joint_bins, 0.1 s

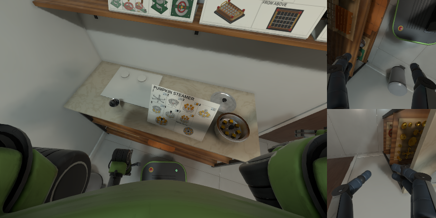R joints 71 44 52 -6 -63 -142, 339 -863 924, 29 10 -95, 19 97 16, 45, tips 0 -32 146, 12 30 146, -12 30 147. L joints -3 -44 125 0 -105 9, 172 230 777, 28 9 -96, -96 -6 -28, 126, tips 0 75 145, 12 -74 147, -12 -74 147. Torso joints 656. Base. Camera 97 -1 1645, 50 1 -87, 3 -100 0

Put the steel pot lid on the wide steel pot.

125 127 126 131 127 155 91 128 128 128 128 128 128 128 128 128 128 128 128 128 128 128 255 128 128 128 128 128 128 128 128 128 128 128 128 128
